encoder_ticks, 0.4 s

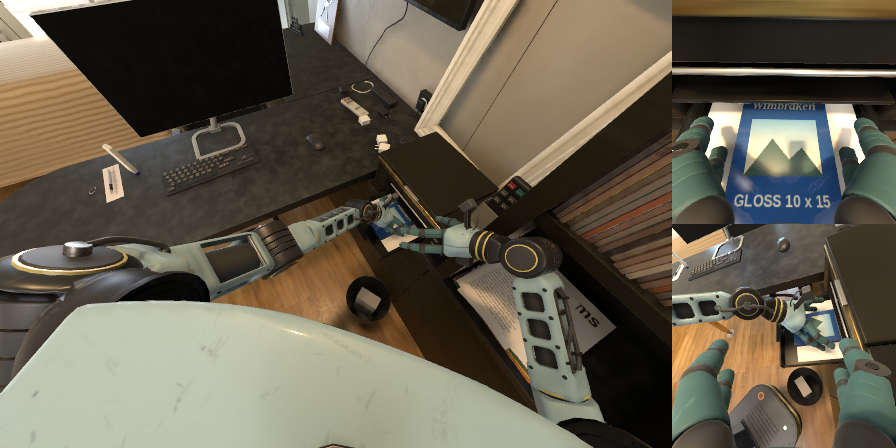R joints -4 27 -11 123 54 -70 78, 440 -107 190, 39 64 -67, 67 -69 -27, 112, tips 19 -66 131, 19 66 131, -19 66 131, -19 -66 131. L joints 35 -5 -41 34 -127 22 -132, 597 -45 -7, 52 -53 -67, -71 -71 0, 112, tips 19 77 124, 19 -78 124, -19 -71 127, -19 71 128. Torso joints 772. Camera 117 20 695, 47 16 -87, 31 -95 0
2000,2354,1929,3453,2660,1246,2931,112,19,-66,131,19,66,131,-19,66,131,-19,-66,131,2442,1987,1585,2438,600,2302,551,112,19,77,124,19,-78,124,-19,-71,127,-19,71,128,772

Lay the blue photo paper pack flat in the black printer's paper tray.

1999,2354,1929,3453,2660,1247,2931,112,19,-66,131,19,66,131,-19,66,131,-19,-66,131,2354,2089,1587,2744,401,2444,786,112,19,78,124,19,-78,124,-19,-78,125,-19,77,124,772
